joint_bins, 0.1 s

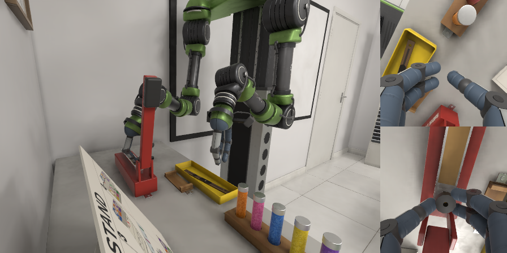R joints -24 6 103 -11 -72 -163, 528 -41 912, -1 0 -100, -99 -13 1, 17, tips 0 -17 144, 12 18 146, -12 17 146. L joints -4 -13 133 -16 -83 -159, 414 225 967, 0 0 -100, 94 34 0, 9, tips 0 13 145, 12 -12 146, -12 -13 146. Torso joints 683. Base. Camera 818 529 1176, -67 -71 -23, -73 68 2

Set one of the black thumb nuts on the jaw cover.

127 129 126 127 127 128 5 128 128 128 128 128 128 128 128 128 128 128 128 128 128 128 19 128 128 128 128 128 128 128 128 128 128 128 128 128
